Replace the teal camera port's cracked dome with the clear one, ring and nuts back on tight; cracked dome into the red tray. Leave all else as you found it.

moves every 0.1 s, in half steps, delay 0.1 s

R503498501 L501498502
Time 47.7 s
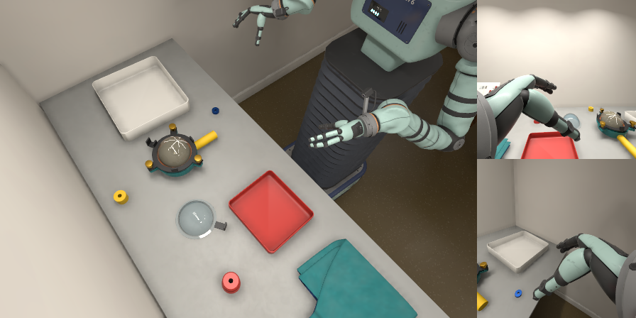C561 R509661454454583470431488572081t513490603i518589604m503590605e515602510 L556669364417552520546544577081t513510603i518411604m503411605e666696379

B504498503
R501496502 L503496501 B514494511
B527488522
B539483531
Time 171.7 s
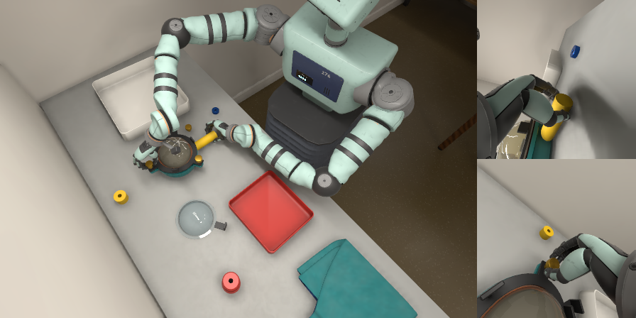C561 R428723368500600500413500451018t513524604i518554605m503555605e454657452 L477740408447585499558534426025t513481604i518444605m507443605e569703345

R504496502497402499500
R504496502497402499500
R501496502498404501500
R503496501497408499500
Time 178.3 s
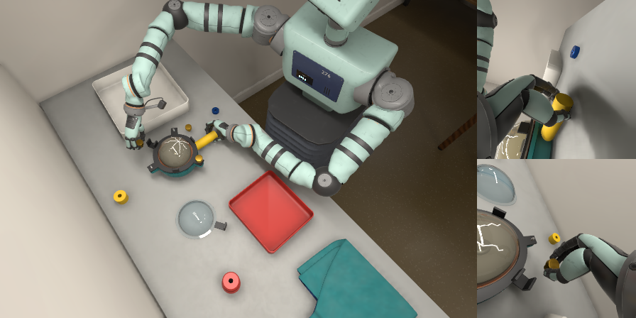C561 R417717388500600500455500411019t513523604i518554605m503554606e451659475 L477740408447585498558534426025t514481604i519444605m506443605e569703344

R479580541500556500500e498520497
R491580518500538500500e496528481
R501564504501522502500
R503542501501510502500
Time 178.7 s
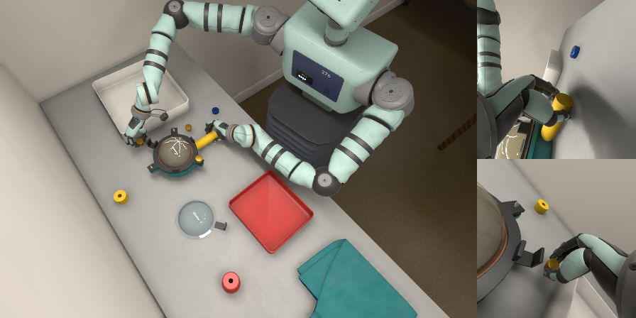C561 R413733396501600500425500434019t513523604i518554606m504554606e452661478 L477740408447585499558534426025t514481604i519444605m506443605e569703344

R503524501501506502500
R503512501t501512497i500492497m500495498
R503504501
hold
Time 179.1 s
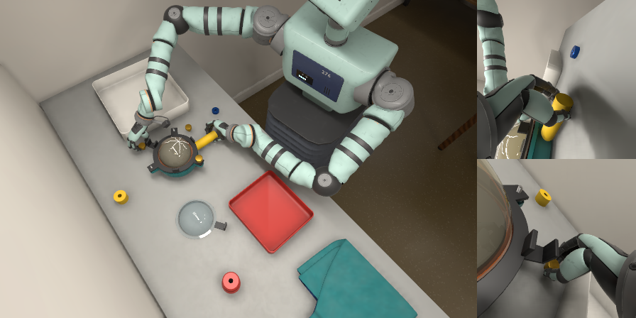C561 R413739396500600500423500437019t513523604i518554605m503554606e451664476 L477740408447585499558534426025t514481604i519444605m506443605e569703345

hold
hold
Rt500506498i499496499m500498499
Rt500501500i500500501m500499500
Rt500499500i500501500m500501500
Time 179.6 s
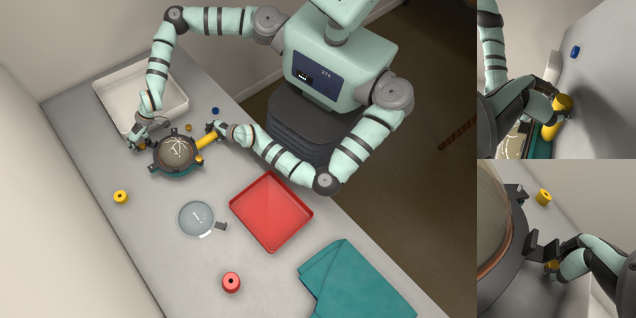C561 R413739396500600500423500437020t513522604i518554605m503554605e451665476 L477740408447585499558534426025t514481604i519444605m506443605e569703345

Rt500499500i500502500m500502500
Rt500498500i500502499m500503500
Rt500497500i500503500m500503500
Rt500493500i500508500m500508500
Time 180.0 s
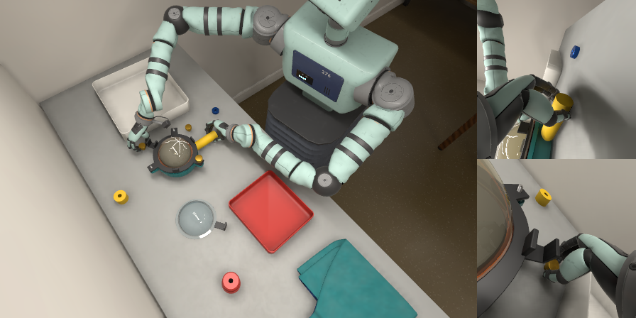C561 R413739396500600500423500437024t513520605i518556605m503557606e451665476 L477740408447585499558534426025t514481604i519444605m506443605e569703345

Rt500495500
Rm500505500
hold
hold
hold
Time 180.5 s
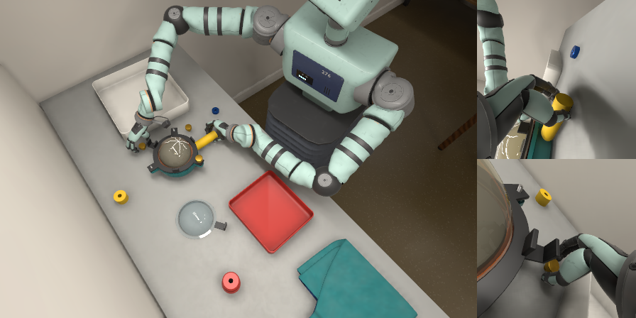C561 R413739396500600500423500437036t513515605i518564606m503564606e451665476 L477740408447585499558534426025t514481604i519444605m506443605e569703345

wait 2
R504470499500504500500
R504440499500508500500
R507410500500510500500
R513394498500512500500
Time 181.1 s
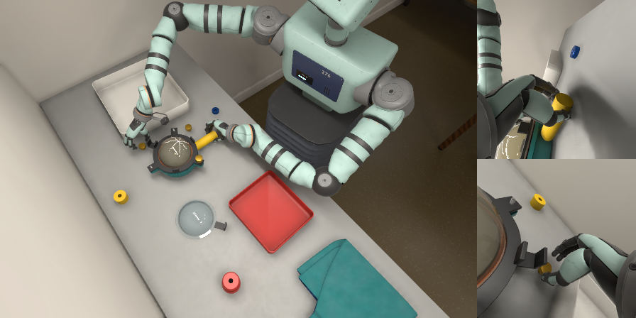C561 R413733396500600500421500439037t513515605i518564606m503564606e451662477 L477740408447585499558534426025t514481604i519444605m506443605e569703344

R540402487500516500500
R568420475500522500500
R590450465500524500500e502472460 Lt509447462
R604478460502526499500e502476443
